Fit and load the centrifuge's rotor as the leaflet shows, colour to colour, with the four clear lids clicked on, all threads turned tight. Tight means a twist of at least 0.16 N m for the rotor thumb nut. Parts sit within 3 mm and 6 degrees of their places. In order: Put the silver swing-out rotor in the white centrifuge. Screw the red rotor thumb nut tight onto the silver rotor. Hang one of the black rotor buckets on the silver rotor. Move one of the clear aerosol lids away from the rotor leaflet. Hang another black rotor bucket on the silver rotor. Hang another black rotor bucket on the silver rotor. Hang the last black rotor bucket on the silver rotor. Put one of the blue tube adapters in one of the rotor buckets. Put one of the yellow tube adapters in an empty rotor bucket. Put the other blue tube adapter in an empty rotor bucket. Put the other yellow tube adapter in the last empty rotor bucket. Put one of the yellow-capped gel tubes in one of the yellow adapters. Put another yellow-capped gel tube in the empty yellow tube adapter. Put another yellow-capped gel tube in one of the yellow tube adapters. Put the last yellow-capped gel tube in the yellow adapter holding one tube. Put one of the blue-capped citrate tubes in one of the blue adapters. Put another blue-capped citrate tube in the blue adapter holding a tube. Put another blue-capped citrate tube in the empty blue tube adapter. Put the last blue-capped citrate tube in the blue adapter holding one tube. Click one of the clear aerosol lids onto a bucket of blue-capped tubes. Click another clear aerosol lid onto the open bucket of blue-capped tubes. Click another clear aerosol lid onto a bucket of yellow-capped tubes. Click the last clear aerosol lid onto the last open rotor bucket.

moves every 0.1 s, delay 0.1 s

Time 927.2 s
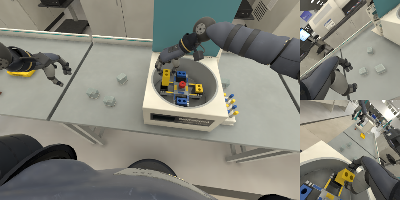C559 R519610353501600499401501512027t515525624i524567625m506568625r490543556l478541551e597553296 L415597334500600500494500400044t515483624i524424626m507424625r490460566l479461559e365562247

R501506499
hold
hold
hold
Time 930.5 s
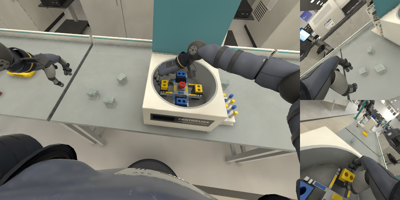C559 R519629353500600500401500512027t515525624i524567625m506568625r490543556l478541551e595563296 L415598335500600500494500400044t515483624i524424626m507424625r490460566l479461559e365562247

R500505499
R500505499
R500504500
R500503500
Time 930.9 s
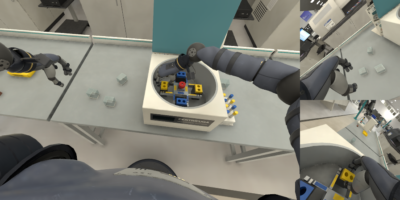C559 R519631353500600500401500512027t515525624i524567625m506567625r490543556l478541551e595565296 L415598335500600500494500400044t515483624i524424626m507424625r490460566l479461559e365562247

hold
hold
R502501500t501513497i499493498m500494498
R503498500t500501500i500501500m500500501
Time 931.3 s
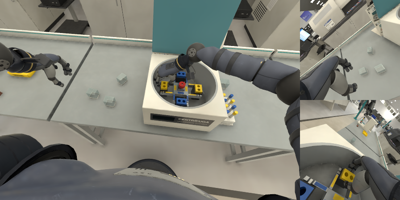C559 R519631353500600500401500512027t515525624i524567625m506567624r490543556l478541551e595565297 L415598335500600500494500400044t515483624i524424626m507424625r490460566l479461559e365562247

R503497499t500498500i500501500m500501500
R503496499t500497500i500502500m500502500e502493500
R502492500t500496500i500503500m500503500
R501487500t500494500i500506500m500506500r500499502l500499501
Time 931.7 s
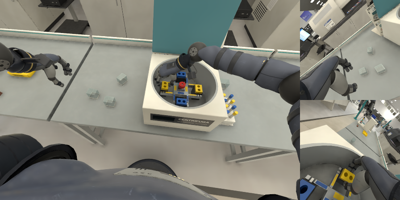C559 R520630353500600500401500512033t514522624i524570625m506570625r490543556l478541551e596564296 L415598335500600500494500400044t515483624i524424626m507424625r490460566l479461559e365563247

R500486499t500496500r500497503l500498505
R500487500r500499505l500499504
R500492500r500499504
Rt501500500l501499504
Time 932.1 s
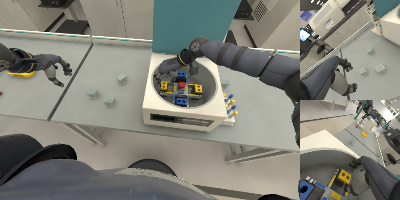C559 R520624353500600500401500512043t514518624i524575625m506575625r490541560l478540555e597561296 L415598335500600500494500400044t515483624i524424626m507424625r490460566l479461559e365562247

Rr500500502l501499504
Rr500500502l501499504
Rr500500502
Rr500500502
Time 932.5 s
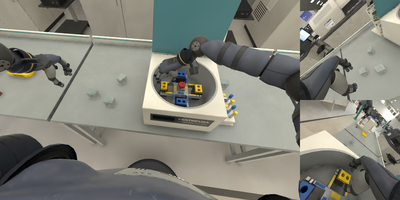C559 R520624353500600500401500512043t515518624i524576625m506576625r490541563l479539559e597560296 L415598335500600500494500400044t515483624i524424626m507424625r490460566l479461559e365562247

Rr500500502
R502499500500501500500t500504500i500496500m500496500r500500502
R511493497500504500500t500505500i500495500m500495500
R522486494500507500500i500495500m500495500
R534481490500509500500t500504500i500496500m500496500
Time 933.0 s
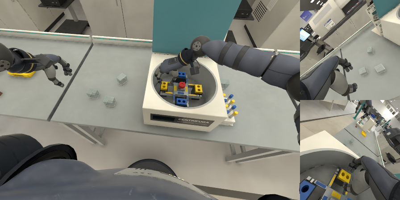C559 R522623352500600500401500515037t515521624i524572625m506572625r490541566l479539560e599559295 L415598334500600500494500400044t515483624i524424626m507424625r490460566l479461559e365562247

R542479488500511500500i500498500m500499500e537481473 L501499499
R546480488500511500500t501511498i499494499m500495499r500500498l500501498e536482470
R548481491500508500500t500503500i500498500m500498500r500499500l500501500e531487471
R550484495499504500500t499499500i500501500m500500501
